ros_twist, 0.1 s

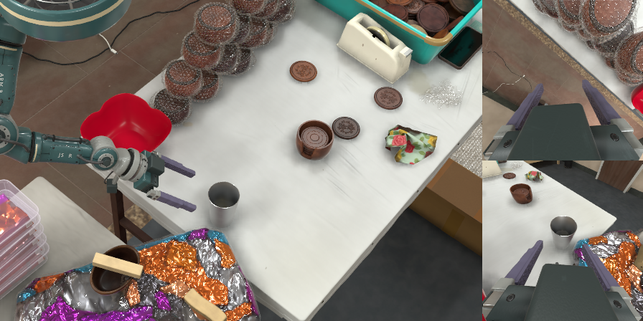R 350 -342 120, 79 -3 -61, -4 -100 0, 80. L 397 295 247, 0 0 -100, 0 -100 0, 80. Camera 271 -1323 1613, 11 57 -81, 99 -9 7

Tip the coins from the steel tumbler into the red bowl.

right_twist: {linear: {x: 0.094, y: -0.008, z: -0.071}, angular: {x: 0.00, y: 0.00, z: 0.00}}
right_gripper: {position: 0.080}
left_twist: {linear: {x: 0.000, y: 0.000, z: 0.000}, angular: {x: 0.00, y: 0.00, z: 0.00}}
left_gripper: {position: 0.080}
